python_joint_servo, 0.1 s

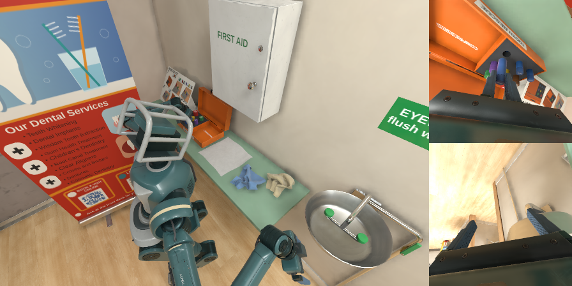R joints 100 90 -78 120 -105 86 -132, 429 -450 181, 54 -20 -82, 35 94 0, 110. L joints 89 129 -76 133 77 -80 52, 237 554 121, 34 36 -87, -73 68 -1, 19. Torso joints 267. Base. Camera 117 -575 935, 18 70 -69, 96 -28 -4
right.servo_j([1.744, 1.578, -1.359, 2.091, -1.837, 1.500, -2.302])
right.gripper.move(0.110)
left.servo_j([1.547, 2.257, -1.324, 2.317, 1.336, -1.394, 0.907])
left.gripper.move(0.019)
torso.move(0.267)
base.move(0.000, 0.000, 0.000)

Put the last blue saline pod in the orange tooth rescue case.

left.servo_j([1.534, 2.272, -1.376, 2.319, 1.282, -1.354, 0.939])
left.gripper.move(0.014)
